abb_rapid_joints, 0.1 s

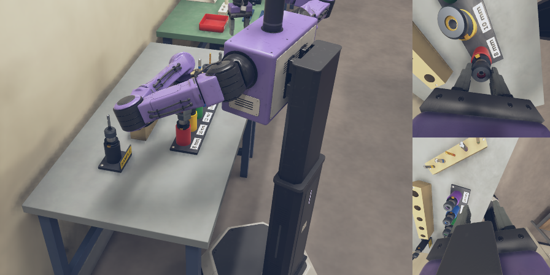R joints 145 96 44 120 -46 -125 112, 390 -420 274, 0 0 -100, -68 -73 0, 54. L joints 65 41 95 128 -74 -113 -165, 338 84 143, 0 0 -100, -95 31 0, 41. Torso joints 829. Base. Camera -513 1283 1125, 42 -68 -60, -84 -54 1
T_ROB_R: MoveAbsJ [145.0,96.5,44.1,119.8,-46.3,-124.9,112.3], vmax, fine, tool0;
T_ROB_R: g_MoveTo 53.6;
T_ROB_L: MoveAbsJ [65.5,41.4,94.9,128.5,-74.4,-112.9,-165.0], vmax, fine, tool0;
T_ROB_L: g_MoveTo 41.1;
Set_torso [829.2];
Set_base [0.0,0.0,0.0];

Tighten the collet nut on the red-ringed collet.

T_ROB_R: MoveAbsJ [145.0,96.6,44.1,119.8,-46.3,-124.9,112.2], vmax, fine, tool0;
T_ROB_L: MoveAbsJ [65.4,41.2,94.8,128.4,-74.4,-113.0,-165.4], vmax, fine, tool0;
T_ROB_L: g_MoveTo 1.4;
